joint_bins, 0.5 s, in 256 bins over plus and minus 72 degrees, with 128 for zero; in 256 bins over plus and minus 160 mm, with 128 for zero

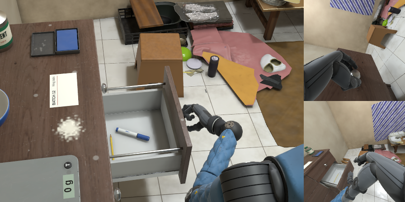R joints 104 35 -29 131 83 -95 106, 511 -66 585, -10 78 -62, 99 2 -14, 96, tips 17 -13 122, 29 106 124, 6 107 125, -18 107 121. L joints 46 8 -39 81 -48 -73 39, 712 224 88, 25 66 -71, -94 0 -34, 31, tips 17 -23 124, 26 -71 125, 6 -69 125, -13 -42 57. Torso joints 41. Camera -200 549 1248, 66 -14 -74, -17 -99 4

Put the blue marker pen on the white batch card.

128 128 128 128 128 128 128 255 128 128 128 128 128 128 128 128 128 128 128 128 129 126 128 142 130 113 126 119 128 134 128 128 123 128 128 120 128 128 129 135 128
